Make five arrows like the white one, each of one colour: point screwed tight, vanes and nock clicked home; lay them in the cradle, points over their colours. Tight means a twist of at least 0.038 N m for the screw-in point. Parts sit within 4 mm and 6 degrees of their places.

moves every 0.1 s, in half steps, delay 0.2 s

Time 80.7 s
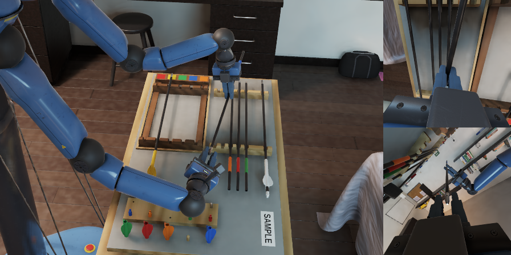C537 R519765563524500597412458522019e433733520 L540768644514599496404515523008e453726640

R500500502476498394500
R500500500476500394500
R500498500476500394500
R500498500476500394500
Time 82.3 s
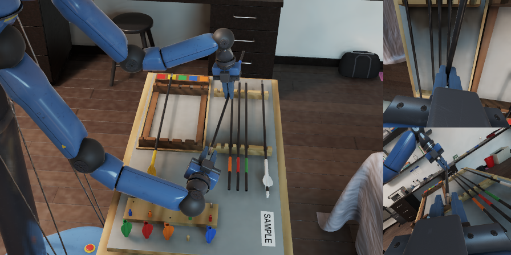C537 R519764563524500597594525477019e433733520 L540768644514599496404515523008e453726640

R500498500476500394481
R498498500474500394500
R498500500476500402500
R500500500487500439500
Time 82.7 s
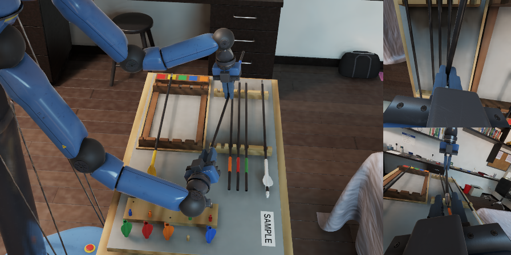C537 R519765563524500597582446480019e433733520 L540768644514599496404515523008e453726640

R500498500496500486500
R500498500509500541500 L500498500500502500500
R500500500520500586500
R500500500524500604500
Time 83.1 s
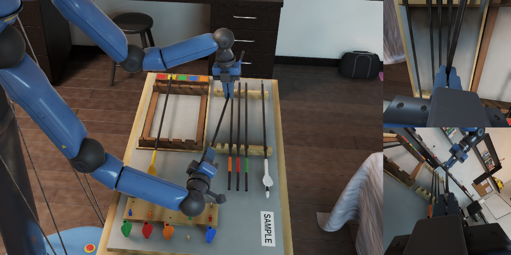C537 R519765563524500597548413488008e433733520 L540768644515599496404515523008e453726640

R500500500524500606500
R500500500524500606500
R498498500524500606500
R498498500524500606500
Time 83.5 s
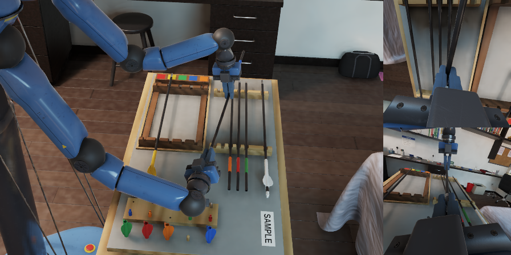C537 R519765563524500597593471477007e433733520 L540768644515599497404515524008e453726640

R500500500524500606500 L498500500
R500500500524500606500
R500498500524500606500
R500498500525500608500
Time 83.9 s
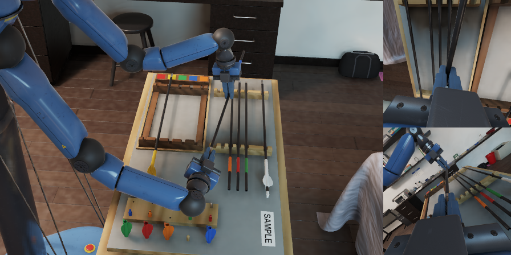C537 R519765563524500597584551479007e433733520 L540768644515599497404515524008e453726640

R500500500525500608500
R498500500524502606500
R498498500524502606500
R500498500524500606500
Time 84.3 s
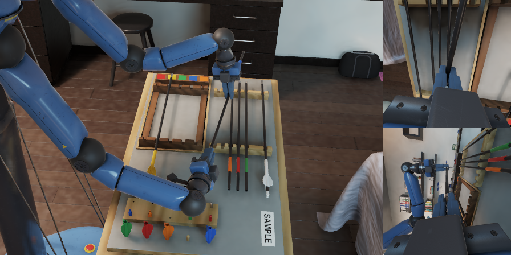C537 R519765563523501597519598495007e433733520 L540768644514599496404515524008e453726640

R500500500524500606500
R500500500524500606500
R500500500524500606500
R500498500525500608500
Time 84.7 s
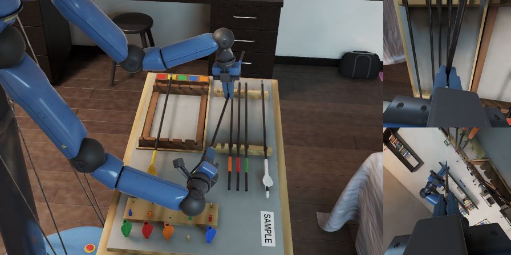C537 R519765563524501597442580514007e433733520 L539768644514599496404515524008e453726640

R498498500525502608500
R498500500524502606500
R500500500524500606500
R500498500524500606500
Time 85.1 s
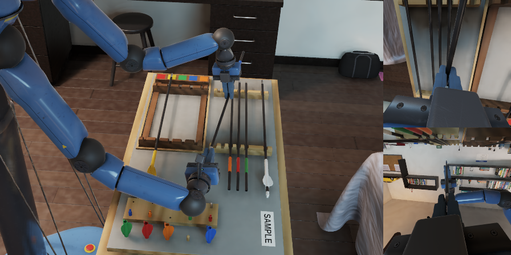C537 R519765563524500597405520523007e433733520 L540768644514599496404515524008e453726640

R500500500524500606500
R500500500524500606500 L500500500502502500500
R500498500524500606500
R500498500524500606500
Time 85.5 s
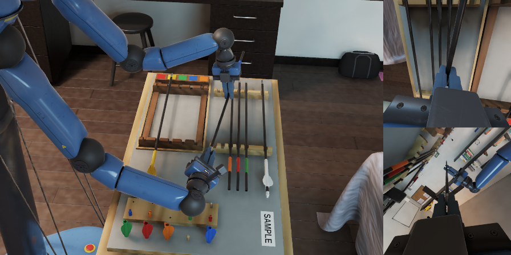C537 R519765563524500597428433518007e433733520 L540768644514599496404515524008e453726640

R500500500524500600512
R500498500513500561500
R500498500505500522500
hold
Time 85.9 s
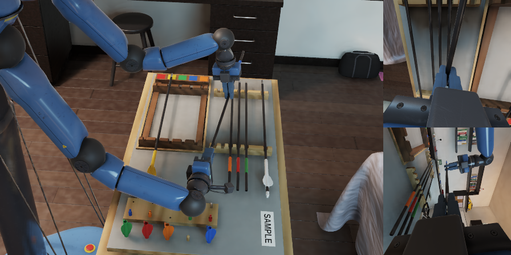C537 R519765563524500597489401503007e433733520 L540768644514599496404515524008e453726640

R498500500
hold
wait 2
R500500500489500455500
R500500500479500410500
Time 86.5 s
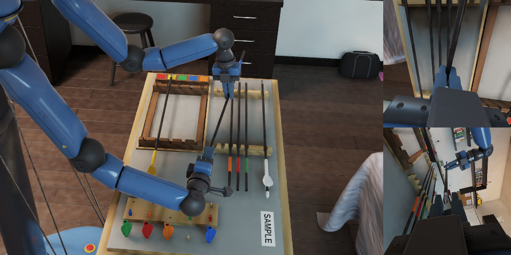C537 R519765563524500597508400498019e433733520 L540768644515599497404515525008e453726640

R500498500476500394500
R500498500476500394500
R498500500476500394500 L500498500498498500500
R498500500476500394500
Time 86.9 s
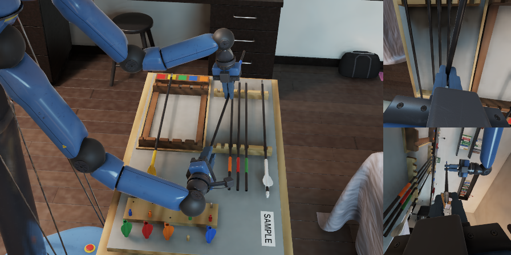C537 R519765563524500597455411511019e433733520 L540768644515599497404515525008e453726640

R500500500476500394500 L498498500500500500500
R500498500475500392500
R500498500476500394500
R500500500476500394500
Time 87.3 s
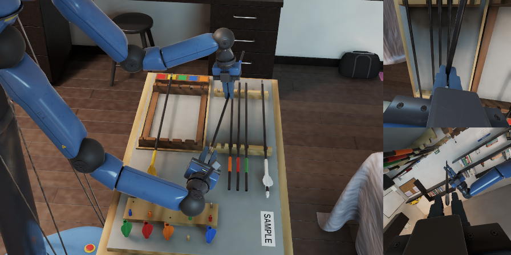C537 R519765563524500597406475523019e433733520 L540768644514599496404515524008e453726640

R500500500476500394500 L500500500
R498498500474500394500
R498498500473500392500
R500500500476498394500
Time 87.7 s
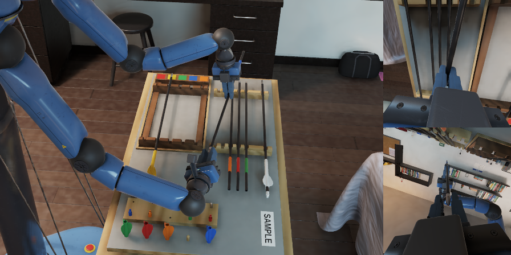C537 R519765563524500597414546522019e433733520 L539768644514599496404515524008e453726640

R500500500476498394500
R500500500476500394500
R498500500476500394500
R498498500476500394500
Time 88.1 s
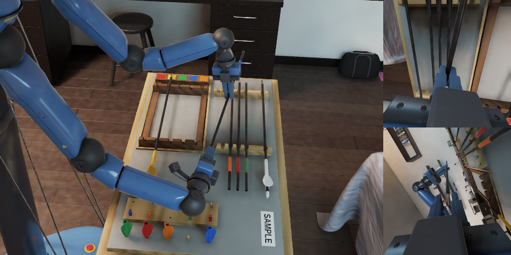C537 R519765563524500597485599504019e433733520 L540768644514599496404515524008e453726640

R500498500475500392500
R500500500475500392500
R500500500474500394500
R500500500474500394500
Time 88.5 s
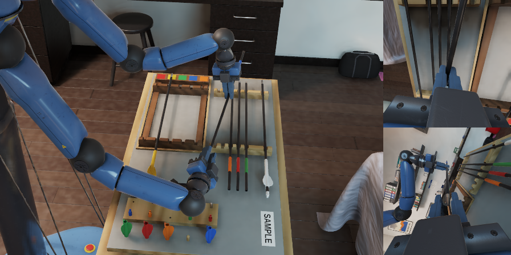C537 R519765563524500597561578485019e433733520 L540768644514599496404515524008e453726640

R500500500476500394500
R500498500476500394500
R498498500476500394500
R498500500476500394481
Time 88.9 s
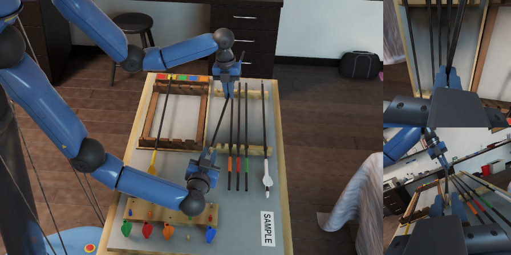C537 R519765563524500597597506476019e433733520 L540768644514599496404515524008e453726640

R500500500476500394500
R500498500476500400500
R500500500485500439500
R500500500496500486500
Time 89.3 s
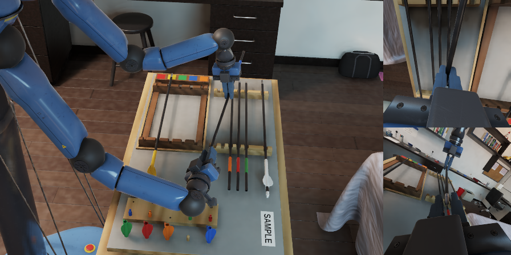C537 R519765563524500597569430483011e433733520 L540768644514599496404515524008e453726640

R500500500511500541500
R500498500520500586500
R498498500524500604500
R498500500524500606500
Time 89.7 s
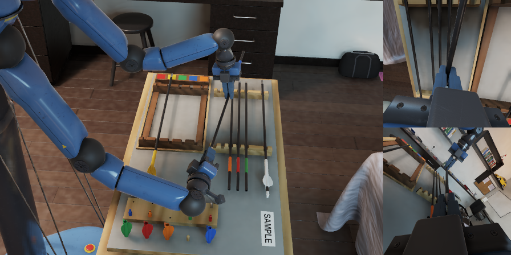C537 R519765563524500597559421485008e433733520 L540768644514599496404515524008e453726640

R500500500524500606500
R500498500524500606500
R500498500524500606500
R500500500524500606500
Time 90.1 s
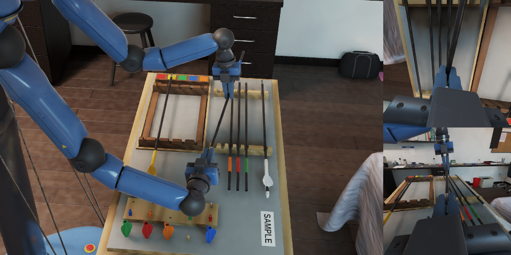C537 R519765563524500597595481477008e433733520 L540768644514599496404515524008e453726640

R500500500524500606500
R498498500524500606500
R498498500524500606500
R500500500525500608500
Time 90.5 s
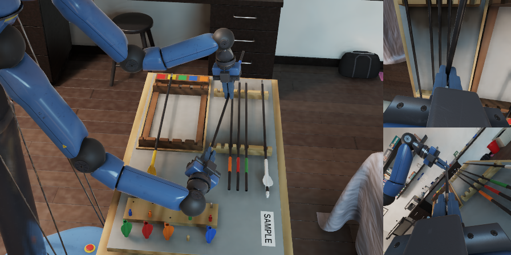C537 R519765563524500597578560481008e433733520 L540768644514599496404515524008e453726640

R500500500525500608500
R500498500524502606500
R498498500524502606500
R498500500524500606500
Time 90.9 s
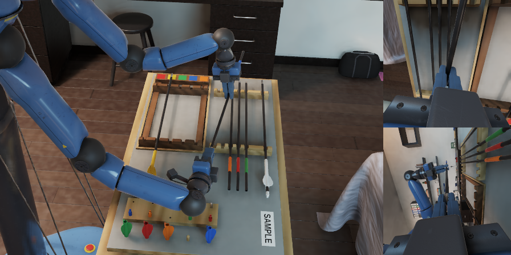C537 R519765563523500597498600500008e433733520 L540768644514599496404515523008e453726640

R500500500524500606500
R500500500524500606500
R500500500524500606500
R500498500524500606500
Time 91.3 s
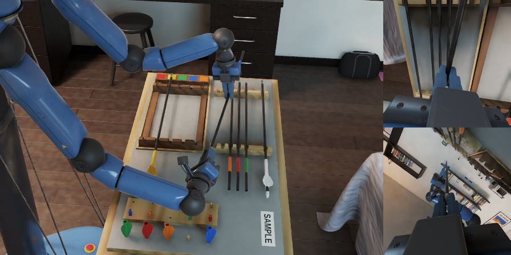C537 R519765563524501597427566517008e433733520 L540768644514599496404515524008e453726640

R500498500524500606500
R500500500524502606500
R498500500524502606500
R498498500524500606500
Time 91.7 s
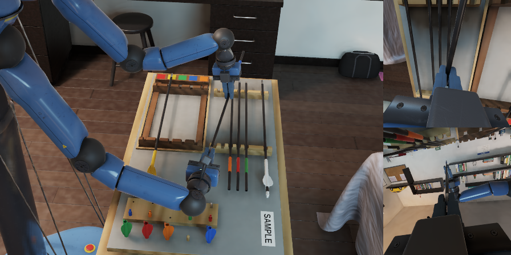C537 R519765563524500597403500524008e433733520 L540768644514599496404515524008e453726640

R500498500525500608500
R500500500524500606500
R500500500524500606500
R500500500524500598511
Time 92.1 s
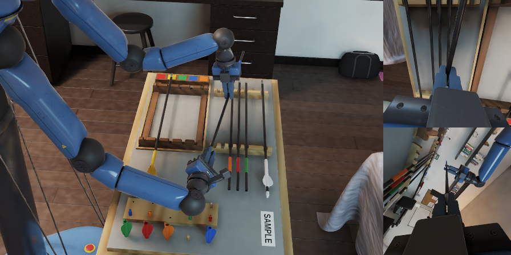C537 R519764564524500597443419514008e433733520 L540768644514599496404515524008e453726640

R500498500515500561500
R498498500505500522500
hold
hold
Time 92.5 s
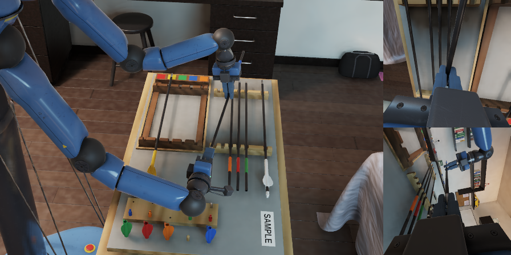C537 R519765564524500597503400499008e433733520 L540768644514599497404515524008e453726640

R500500500
hold
hold
R500498500489500455500
R500498500479500410500
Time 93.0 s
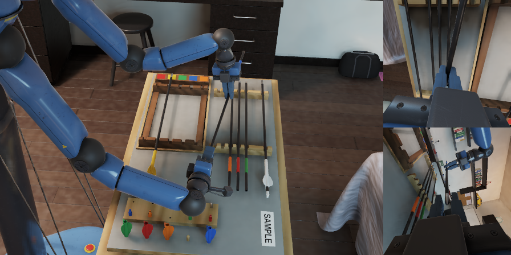C537 R519765564524500597507400498019e433733520 L540768644514599496404515524008e453726640

R498500500476500396500
R498500500476500394500
R500500500476500394500
R500500500476500394500
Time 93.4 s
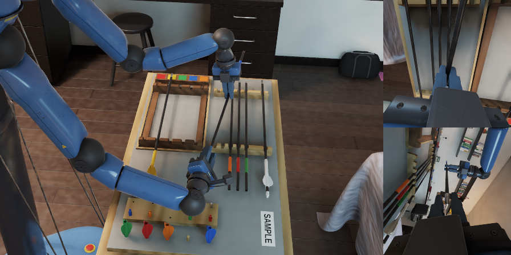C537 R519765564524501597447416514019e433733520 L540768644514599496404515524008e453726640

R500498500476500396500
R500498500476500394500
R500500500476500394500
R498500500476500394500
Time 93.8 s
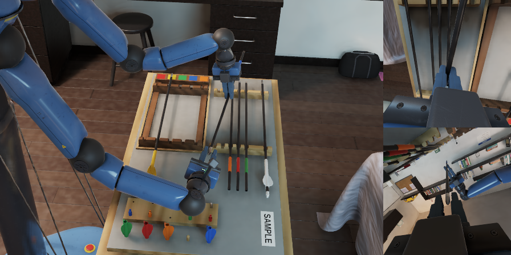C537 R519764564524500597404484524019e433733520 L540768644514599496404515524008e453726640

R498500500476498394500
R500500500476498394500
R500498500476500394500
R500498500476500394500
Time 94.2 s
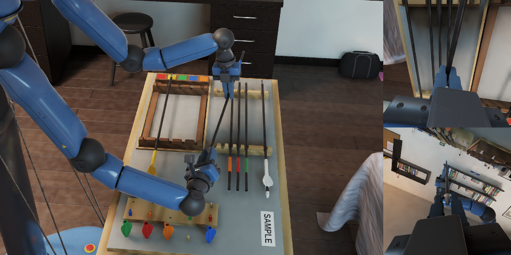C537 R519765564524500597418554520019e433733520 L540768644514599496404515524008e453726640

R500500500476500396500
R500498500476500394500
R498500500476500394500
R498500500476500394500
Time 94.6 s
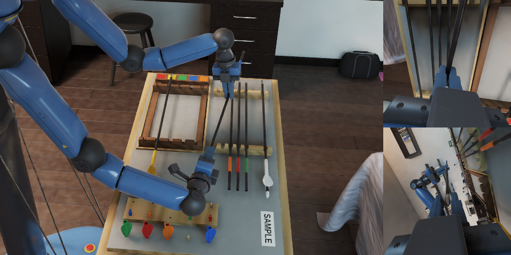C537 R519765564524500597483598504019e433733520 L540768644514599496404515524008e453726640

R500500500476500394500
R500498500476500394500
R500498500476500394500
R498500500476500394500
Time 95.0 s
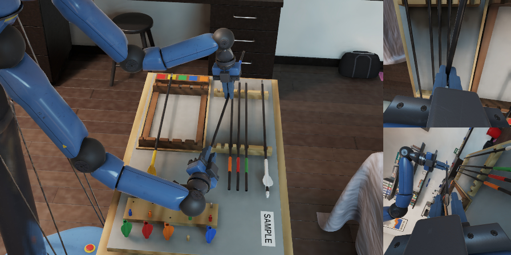C537 R519765564524500597559580486019e433733520 L540768644514599496404515524008e453726640

R500500500476500394500
R500500500476500396500
R500498500476500396500
R498500500476500394481
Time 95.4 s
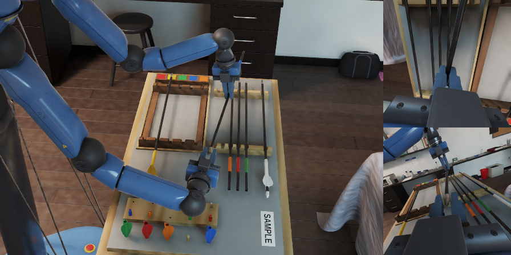C537 R519765564524500597597499476019e433733520 L540768644514599496404515524008e453726640

R498500500476500394500
R500500500476502402500
R500498500485502439500
R500498500496500486500
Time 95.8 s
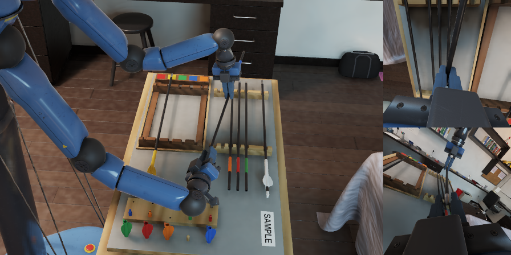C537 R519765564524500597566426484010e433733520 L540768644514599496404515524008e453726640

R500500500511500541500
R500500500520500584500
R500498500524500604500
R500498500524500606500
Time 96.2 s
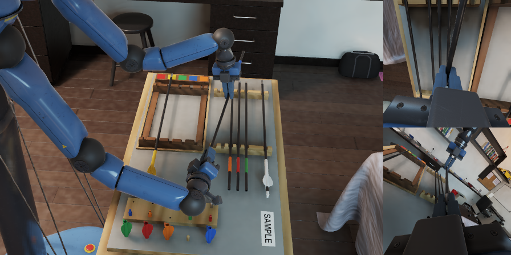C537 R519765564524500597563424485008e433733520 L540768644514599496404515524008e453726640

R498500500524500604500
R500500500524500604500
R500498500524500606500
R500498500524500606500
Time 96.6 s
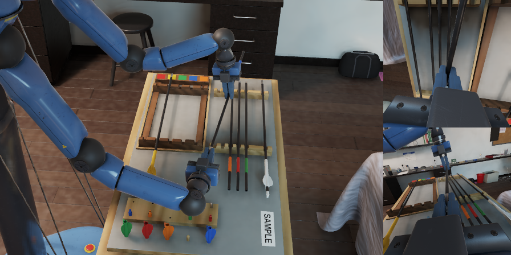C537 R519765564524500597597495476008e433733520 L540768644514599496404515524008e453726640

R498500500524500606500
R498500500524500606500
R500498500524500606500
R500498500524500606500
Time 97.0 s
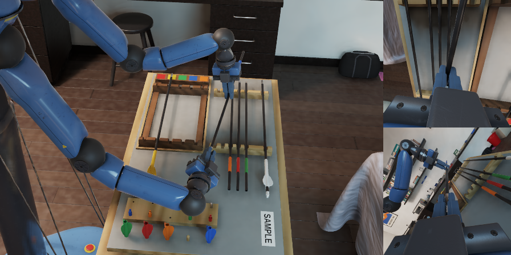C537 R519765564524500597562577485008e433733520 L540768644514599496404515524008e453726640

R500500500524500604500
R500500500524500604500
R500498500524500606500
R498498500524500606500 L500498500500502500500
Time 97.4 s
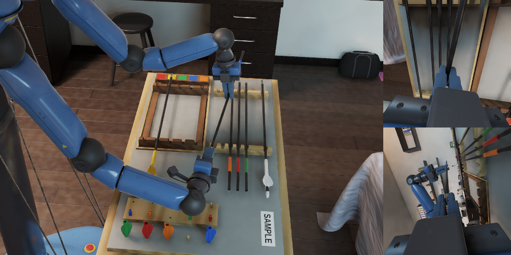C537 R519765564524500597487599503008e433733520 L540768644514599496404515523008e453726640

R498500500524502606500
R500500500524502606500
R500500500524500606500
R500500500524500606500
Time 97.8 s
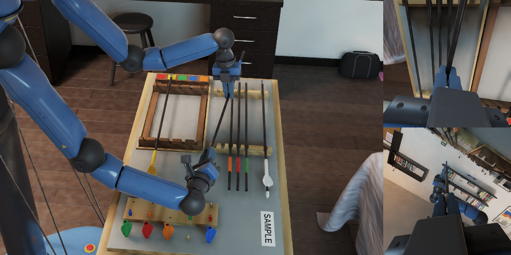C537 R519765564524500597426565518008e433733520 L540768644514599497404515524008e453726640

R500500500524500606500
R500498500524500606500
R500498500524500606500
R498500500524502606500
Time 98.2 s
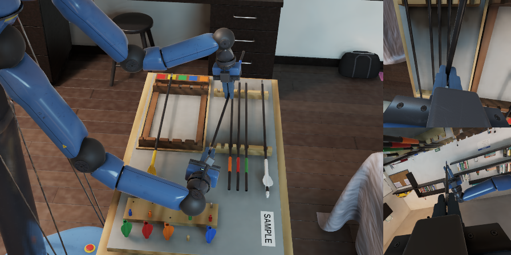C537 R519765564524500597404488524008e433733520 L540768644514599497404515524008e453726640

R498500500524502606500
R500498500524500606500
R500498500524500606500
R500500500524500598511
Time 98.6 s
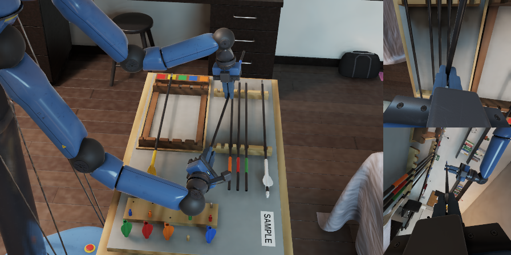C537 R519765564524500597452413512008e433733520 L540768644514599497404515524008e453726640

R500500500515500561500
R500500500505500522500
hold
hold
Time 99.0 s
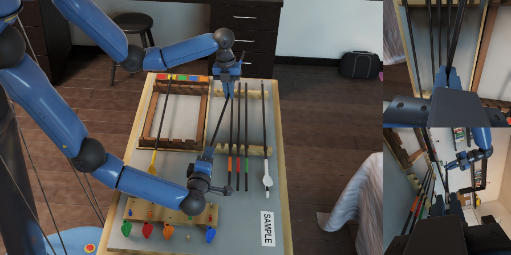C537 R519765564524500597507400498019e433733520 L540768644514599496404515524008e453726640

hold
R500498498489500455500 L500500504
R500498498479500410500 L501500512
R498500498476500394500 L504498520
R498500498476500394500 L505498526500498500500
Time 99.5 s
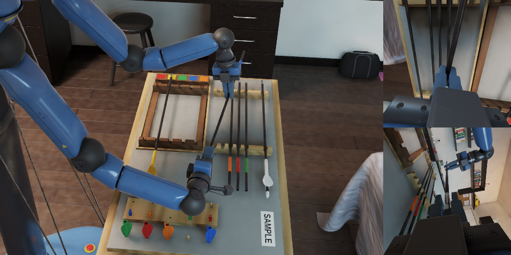C537 R519765564524501597494400502019e433733520 L540768644514599496404515524008e453726640

R500500498476500394500 L505500524500496500500
R500498498476500394500 L502500516498492500500
R498498498476500394500 L501498508498482500500
R498500498476500394500 L500498502496472500500
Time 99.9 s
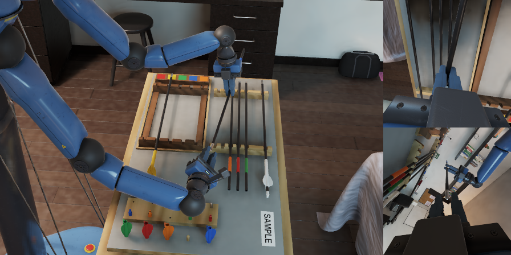C537 R519765563524500597424438519019e433733520 L541768649514599497404515523008e454725642

R500500498476498394500 L500498498494464501500
R500498498476498394500 L500498500494456501500
R500498498476500394500 L500500500492448503500
R498500498476500400513 L500500500490444503500
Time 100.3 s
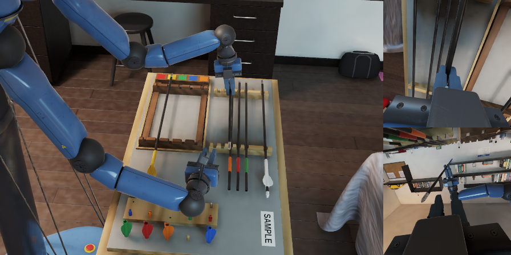C537 R519765563524500597403506524019e433733520 L541768650515599496401515507008e455725643

R499502494480498436500 L498498500490442501500
R498506486483494478500 L498498500492442501500
R499510476479490492500 L500500500492442503500
R498514468471488493500 L500500500490442503500
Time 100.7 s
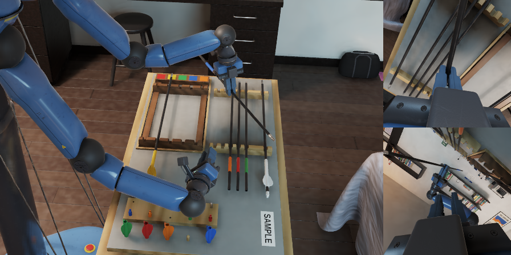C537 R519765562523502597436575514019e433733519 L541768650515599496409512461008e454725643

R498518464467486494500 L500498500490442501500
R500518462465486494500 L500498500492442501500
R499518460465486494500 L500500500492442501500
R499518460465484494500 L498500500490442503500
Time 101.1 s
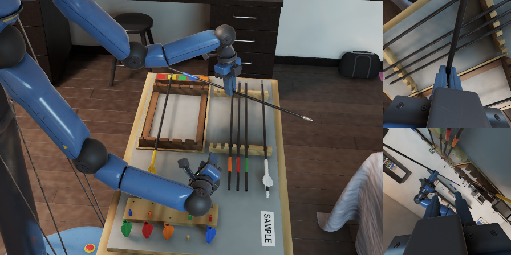C537 R519768557517518597439579496032e436731517 L541768650514599496431507428008e455725643

R501516460467484494500 L498498500490442503500
R499516458467486494500 L500498500492442501500
R499516458465486492500 L500500500492442501500
R499518458465484492500 L500500500492442501500
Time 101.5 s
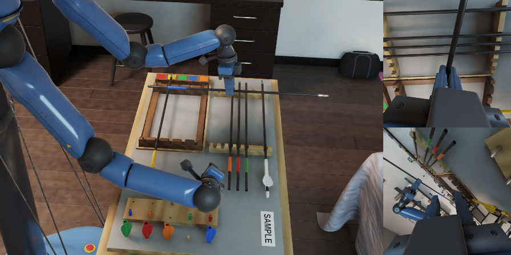C537 R519772547506545589446577465032e440728514 L541768650514599496475500403008e455725643

R501516458465484494500 L500498500490442501500
R501516458465486494500 L498498498490442501500
R501516458465486492500 L498498500492442503500
R501516456465484492500 L500500500492442503500
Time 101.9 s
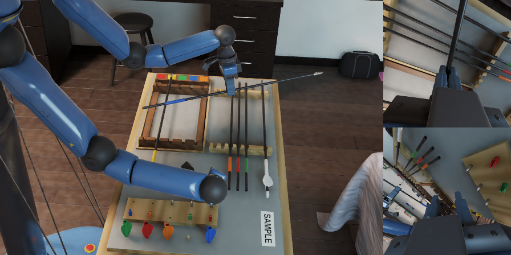C537 R519776537500567575455567440032e442726514 L541768650515599496520493402008e454725643

R501514456467484494500 L500500500490442501500
R501514456467486494500 L500498500490442501500
R503514455465486492500 L500498500492442501500
R503514455465486492500 L500498500492442503500
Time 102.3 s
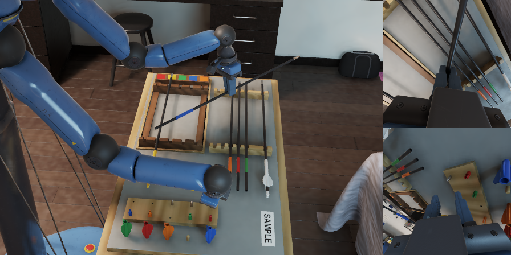C537 R519780527496584555466550420032e444725514 L541768650515599496561488422008e454725643

R503512453465486492500 L498500500492444503500
R503512453465484494500 L498500500492450501500
R503512455465484494500 L500500500494464501500
R503510455467486492500 L500498500496478500500
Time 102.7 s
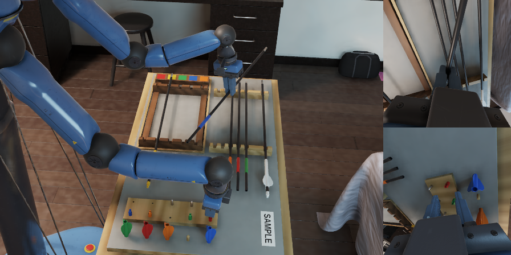C537 R519782518496594533476532408032e443726516 L541768650514599496587486452008e455725643

R502510462473488493500 L500498500498490500500
R503506471479492496500 L498498500500496500500
R502502486488496497500
R502502496494498499500
